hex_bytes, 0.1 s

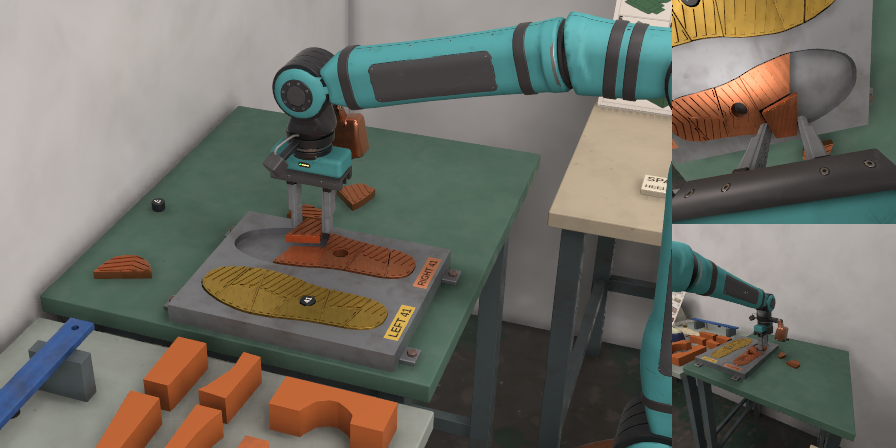R -44 873 1439, 0 100 0, -93 0 37, 38. Camera 930, 0 52 85, 100 1 0

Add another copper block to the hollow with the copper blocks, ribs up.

80080580C800800800FC9
